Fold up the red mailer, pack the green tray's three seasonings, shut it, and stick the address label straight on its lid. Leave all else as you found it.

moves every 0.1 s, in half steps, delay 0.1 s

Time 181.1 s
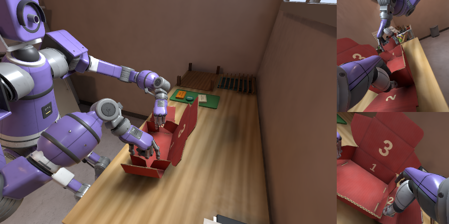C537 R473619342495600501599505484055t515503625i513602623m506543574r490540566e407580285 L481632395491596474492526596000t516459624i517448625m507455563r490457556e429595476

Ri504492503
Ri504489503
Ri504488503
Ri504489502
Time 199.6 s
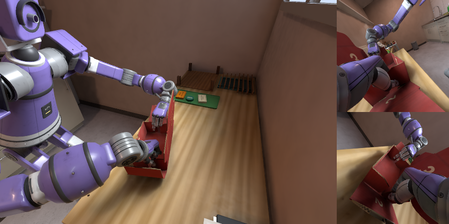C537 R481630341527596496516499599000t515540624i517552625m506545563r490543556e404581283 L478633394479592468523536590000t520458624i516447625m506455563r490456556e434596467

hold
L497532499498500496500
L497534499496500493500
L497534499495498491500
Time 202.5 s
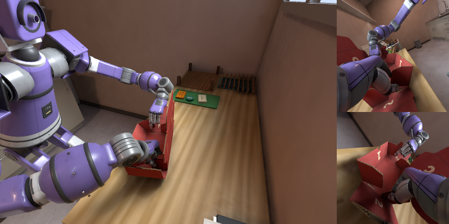C537 R482630341527596496516499599000t516540624i517552625m506545563r490543556e404581283 L475629395483593468518535592005t517468624i515438625m506457570r490460564e431596473

hold
Lm500500502
hold
L500500500
L491492500499500503500
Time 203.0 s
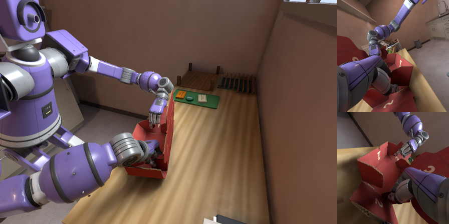C537 R482630341527596496516499599000t516540624i517552625m506545563r490543556e404581283 L475629395483593468518535592006t515469624i515438625m506457574r490460565e431596473

L484486500500500504500t499499500i500503500
L488488500t500497500i501505500
L496496500i501505500
Lt500497501i500505500
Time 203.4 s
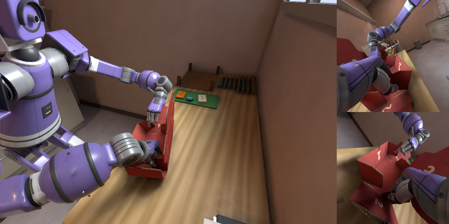C537 R482630341528596496516499599000t516540624i517552625m506545563r490543556e404581283 L472627395481593468517536592003t515467624i516441626m506457574r490460565e430595474

Lt500497500i500505500
Lt500496500i501505500
Lt500495500i501505500
hold
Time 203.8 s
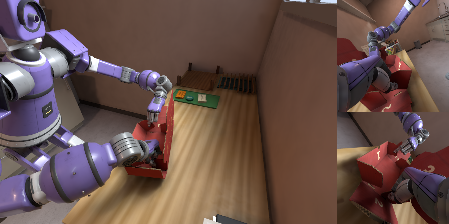C537 R482630341527596496516499599000t516540624i517552625m506545563r490543556e404581283 L472627395481593468517536592000t515464624i517446626m506457574r490460565e430595474

Lt501490496i502512495m500500499
Lt502477490i504522489m500500497r500500497
Lt503467484i505528484
Lt503467484i505524486m500500497r500500497
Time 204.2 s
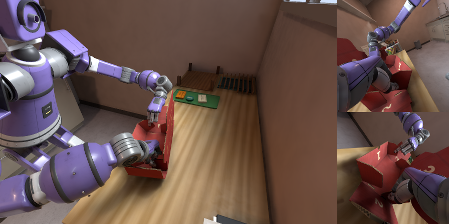C537 R482630341527596496516499599000t516540624i517552625m506545563r490543556e404581283 L472627395481593468517535592000t516464624i517451625m506457572r490460564e430595474

Lt503468485i505526486m500500497r500500497
Li505527485m500500497
Lm500500497r500500497
L502500499
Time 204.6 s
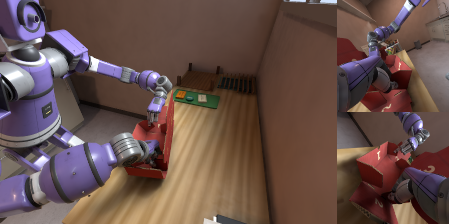C537 R482630341527596496516499599000t516540624i517552625m506545563r490543556e404581283 L472627395481593468517535592000t516462624i517450625m506457568r490460561e430595474

R502504499 L506504499501500497500m500500497r500499497
R502502499 L511508499502500495500
L515512499505498493500m500500497r500499498
L517516498506498490500
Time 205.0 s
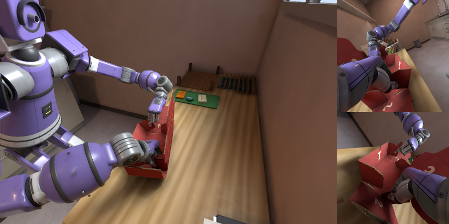C537 R482630341527596496516499599000t516540624i517552625m506545563r490543556e404581283 L474628395483594469517534593000t517462624i517450625m506457565r490459557e430595474

L517518498m500499498r500499499
L516522500500498500500
L514522501495498507500
L513522502492500514500t500471486i505529484m500499499r500499499
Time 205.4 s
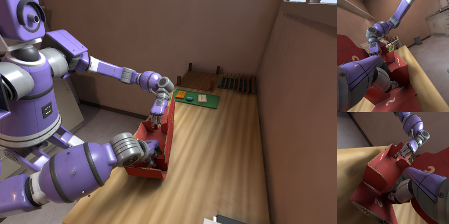C537 R482630341527596496516499599000t516540624i517552625m506545563r490543556e404581283 L477631395486594470517532593000t518461624i517450625m506456563r490458556e431595472

L509522500494500510500
R502502499 L506522499
L501524497
L499526498499502498500
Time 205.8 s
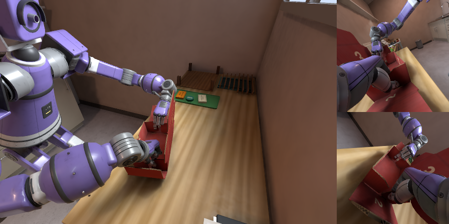C537 R482630341527596496516499599000t516540624i517552625m506545563r490543556e404581283 L479632395480592468514536592000t520461624i517450625m506455562r490457555e433596469

R501502502 L498526496498506501500t500471486i506529484e504502491
L498526492498510501500
L498528492498510501500
L498528492499510503500
